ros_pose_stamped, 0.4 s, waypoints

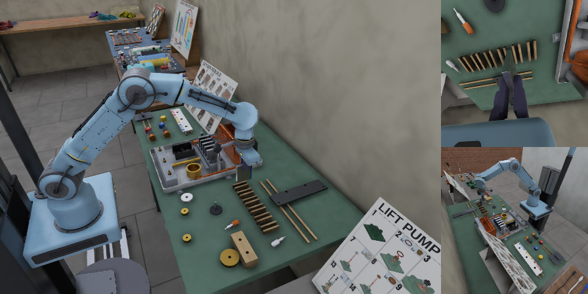R 640 -151 159, 0 0 -100, 0 100 0, 9. Base. Camera 284 -844 772, 30 77 -57, 92 -38 -3
pose: {position: {x: 0.6400, y: -0.1512, z: 0.1586}, orientation: {x: -0.002, y: -1.000, z: 0.000, w: 0.000}}
gripper: {position: 0.0088}
base: {forward: 0.0000, left: 0.0000, turn_left: 0.000}

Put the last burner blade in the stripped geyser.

pose: {position: {x: 0.6258, y: -0.0047, z: 0.1926}, orientation: {x: -0.002, y: -1.000, z: -0.001, w: 0.002}}
gripper: {position: 0.0000}
